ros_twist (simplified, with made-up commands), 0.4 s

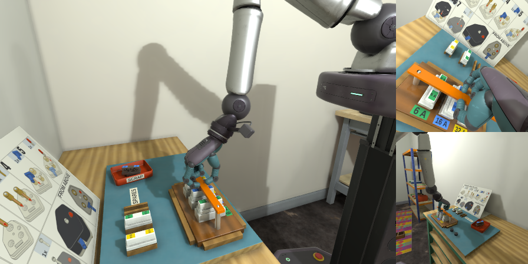R 515 51 848, -5 4 -100, 97 25 -4, 6, tips 18 32 106, 19 61 108, 6 45 63, -10 43 56, -22 42 51. Camera 566 554 1180, -8 -94 -33, -100 8 -1

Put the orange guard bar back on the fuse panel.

twist: {linear: {x: -0.001, y: 0.002, z: -0.004}, angular: {x: 0.00, y: 0.00, z: 0.00}}
gripper: {position: 0.000}
thumb: {thumb_x: 0.000, thumb_y: 0.000, thumb_z: 0.000}
index: {index_x: 0.000, index_y: 0.000, index_z: 0.000}
middle: {middle_x: 0.000, middle_y: 0.000, middle_z: 0.000}
ring: {ring_x: 0.000, ring_y: 0.000, ring_z: 0.000}
little: {little_x: 0.000, little_y: 0.000, little_z: 0.000}
